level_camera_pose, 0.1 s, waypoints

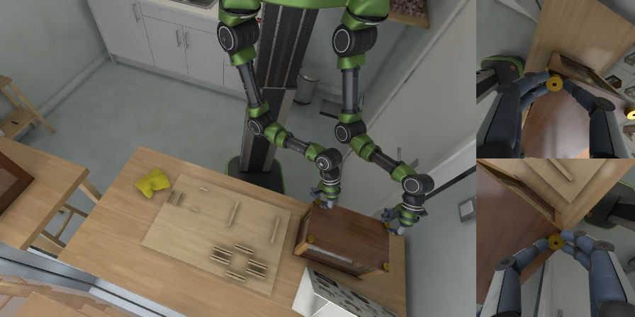R 409 970 436, 0 100 0, -42 0 91, 18, tips 0 -19 144, 12 16 146, -12 16 145. L 683 969 337, 0 100 0, -1 0 -100, 21, tips 0 19 146, 12 -18 147, -12 -19 147. Base. Camera 2038, 5 83 55, 100 -6 0
R602742359500600500458500591018t500500500i500500500m500500500 L671742334500600500499500400021t500500500i500500500m500500500 B500500500

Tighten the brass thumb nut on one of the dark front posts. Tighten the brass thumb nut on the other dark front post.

R602742359499600500461500592001t500523489i500480491m500481492 L671742334500600500496500400004t500491496i500507497m500506497
